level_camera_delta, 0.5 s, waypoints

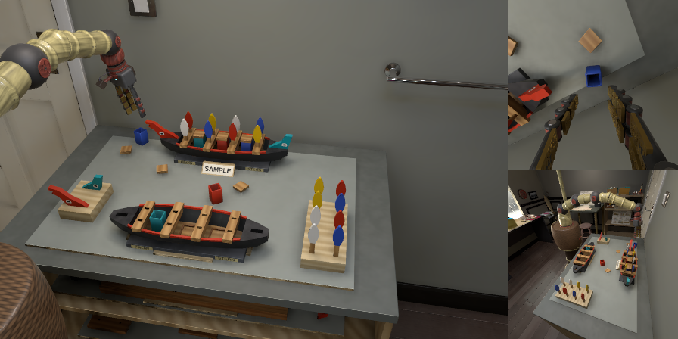R -443 813 1484, 14 98 16, -78 1 62, 52. Base. Camera 966, -1 59 81, 100 1 0

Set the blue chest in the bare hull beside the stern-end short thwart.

R500553505502493501500 B500500500
